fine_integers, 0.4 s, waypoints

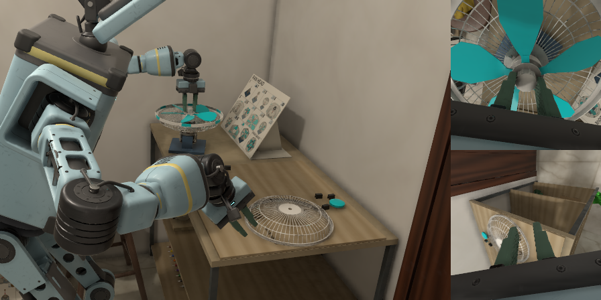R 476 -291 174, 56 22 -80, -72 -33 -60, 23. L 391 634 179, 0 0 -100, 98 21 0, 30. Base. Camera 262 -1235 754, 14 92 -37, 99 -13 7
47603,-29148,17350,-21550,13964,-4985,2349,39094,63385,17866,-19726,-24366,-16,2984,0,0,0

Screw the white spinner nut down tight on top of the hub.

47648,-29079,17341,-21558,13966,-4983,2349,39198,63544,17841,-25369,-18482,-93,0,7,-12,-2
